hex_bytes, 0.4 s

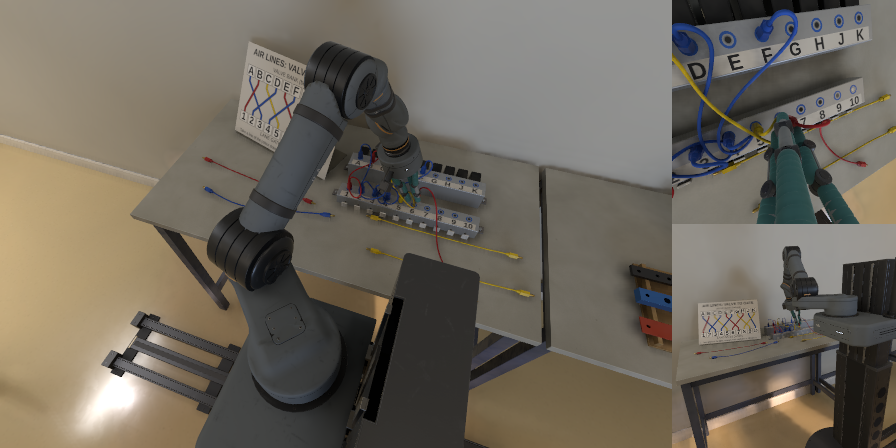R 218 716 600, 37 93 3, 91 -37 19, 16. Base. Camera 798, 0 82 57, 100 0 0

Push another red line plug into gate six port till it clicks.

7F68217A5800800800FFF800800800
